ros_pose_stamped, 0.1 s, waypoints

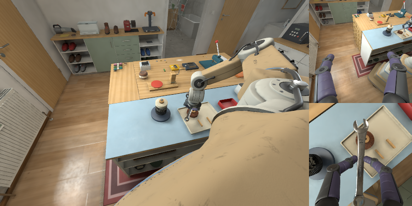R 247 -537 1006, 15 -42 -90, -94 -35 1, 12, tips 0 -14 146, 0 14 147. L 296 492 1346, 55 -66 -51, -73 -68 8, 126, tips 0 75 146, 0 -74 147. Base. Head -42 48. Camera 56 -26 1583, 50 -46 -74, -67 -74 1
right_pose: {position: {x: 0.2465, y: -0.5370, z: 1.0057}, orientation: {x: 0.799, y: -0.556, z: 0.184, w: 0.132}}
right_gripper: {position: 0.0120}
right_thumb: {thumb_x: 0.0000, thumb_y: -0.0141, thumb_z: 0.1463}
right_index: {index_x: 0.0000, index_y: 0.0145, index_z: 0.1469}
left_pose: {position: {x: 0.2957, y: 0.4916, z: 1.3459}, orientation: {x: 0.804, y: -0.330, z: 0.438, w: 0.231}}
left_gripper: {position: 0.1261}
left_thumb: {thumb_x: 0.0000, thumb_y: 0.0746, thumb_z: 0.1460}
left_index: {index_x: 0.0000, index_y: -0.0741, index_z: 0.1465}
base: {forward: 0.0000, left: 0.0000, turn_left: 0.000}
head: {pan: -0.732, tilt: 0.846}

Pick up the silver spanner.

right_pose: {position: {x: 0.2098, y: -0.5773, z: 0.9721}, orientation: {x: 0.698, y: -0.679, z: 0.162, w: 0.157}}
right_gripper: {position: 0.0000}
right_thumb: {thumb_x: 0.0000, thumb_y: 0.0013, thumb_z: 0.1400}
right_index: {index_x: 0.0000, index_y: -0.0066, index_z: 0.1369}
left_pose: {position: {x: 0.2962, y: 0.4919, z: 1.3451}, orientation: {x: 0.805, y: -0.328, z: 0.437, w: 0.231}}
head: {pan: -0.718, tilt: 0.844}
